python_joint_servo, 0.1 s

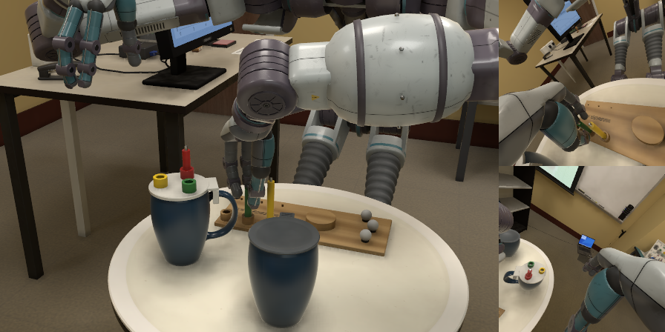R joints 98 58 -37 130 -117 103 -126, 646 -253 280, 0 0 -100, 100 0 0, 119, tips 21 -13 152, 30 130 154, 6 130 155. L joints 123 32 -96 107 119 -67 -68, 575 -46 68, 0 1 -100, 70 71 1, 24, tips 22 -36 153, 34 -81 154, 9 -80 154. Torso joints 280. Camera 1346 269 474, -85 -35 -40, -38 93 1
right.servo_j([1.718, 1.011, -0.637, 2.267, -2.040, 1.794, -2.204])
right.gripper.move(0.119)
right.move_thumb(0.021, -0.013, 0.152)
right.move_index(0.030, 0.130, 0.154)
right.move_middle(0.006, 0.130, 0.155)
left.servo_j([2.149, 0.559, -1.669, 1.863, 2.082, -1.175, -1.191])
left.gripper.move(0.024)
left.move_thumb(0.022, -0.036, 0.153)
left.move_index(0.034, -0.081, 0.154)
left.move_middle(0.009, -0.080, 0.154)
torso.move(0.280)

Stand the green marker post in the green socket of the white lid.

left.servo_j([2.148, 0.559, -1.669, 1.863, 2.081, -1.175, -1.192])
left.gripper.move(0.022)
left.move_thumb(0.022, -0.039, 0.154)
left.move_index(0.034, -0.079, 0.154)
left.move_middle(0.009, -0.079, 0.154)
